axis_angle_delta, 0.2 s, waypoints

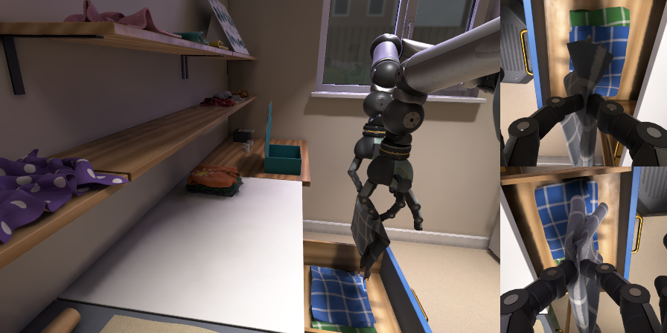R 466 -1 948, 2 15 -99, -100 -1 -2, 0, tips 0 -15 146, 23 78 145, 0 2 148, -23 77 145. L 464 169 948, 2 -5 -100, 100 1 2, 0, tips 0 11 144, 23 -78 145, 0 -6 145, -23 -89 140. Base. Camera 650 832 1268, 18 -93 -32, -98 -19 2

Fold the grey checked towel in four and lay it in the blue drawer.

right position: -1.8 0.0 -1.6; rotation: -0.51 -0.86 0.00 1.1; gripper: 0.0; thumb: 0.0 1.8 -0.8; index: 0.0 0.0 0.0; middle: 0.0 -2.6 -1.6; ring: 0.0 0.0 0.0
left position: -1.6 -0.1 -1.5; rotation: -0.06 -1.00 0.00 1.0; thumb: 0.0 -3.1 -1.9; index: 0.0 0.0 0.0; middle: 0.0 4.2 -3.4; ring: 0.0 -0.1 0.0
base: 0.0 0.0 0.0
